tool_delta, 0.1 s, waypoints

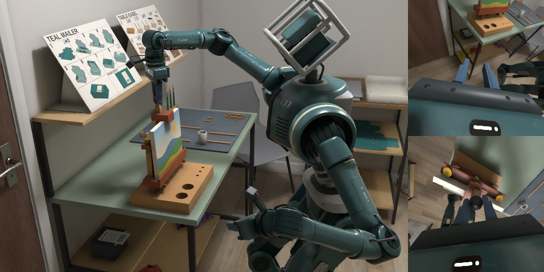R -176 476 1451, 0 100 0, -39 0 92, 29. L 71 668 967, -48 48 73, 83 1 55, 32. Base. Camera 835, -1 39 92, 100 3 0

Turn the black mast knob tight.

R502501500499500541471 L500500500499500500500 B500500500
